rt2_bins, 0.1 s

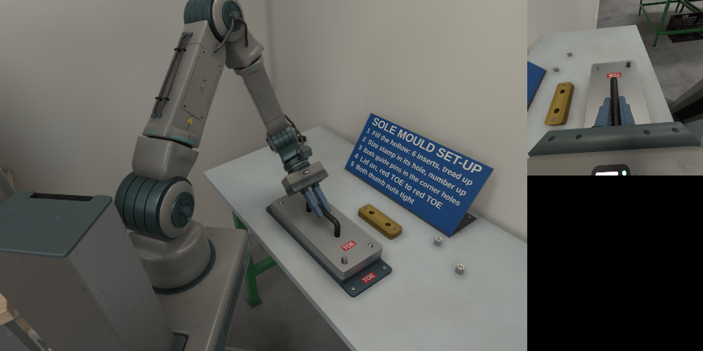R 302 -293 96, -58 -53 -63, -67 74 0, 14. Base. Camera -366 -315 711, 78 20 -59, 18 -98 -9

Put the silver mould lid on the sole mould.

0 127 128 126 128 128 128 185 128 128 128
